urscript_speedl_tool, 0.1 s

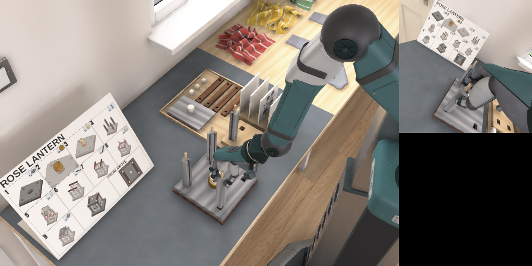R 55 1017 667, -14 97 -19, -77 1 63, 19, tips 15 28 125, 24 61 126, 6 63 126. Base. Camera 1197, -1 77 64, 100 1 0

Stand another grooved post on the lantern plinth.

speedl(in_tool([-0.011, 0.003, 0.029, 0.00, 0.00, 0.00]), a=5)
rq_move(247)
set_thumb([0.000, 0.000, 0.000])
set_index([0.000, 0.000, 0.000])
set_middle([0.000, 0.000, 0.000])
set_base([0.000, 0.000, 0.00])
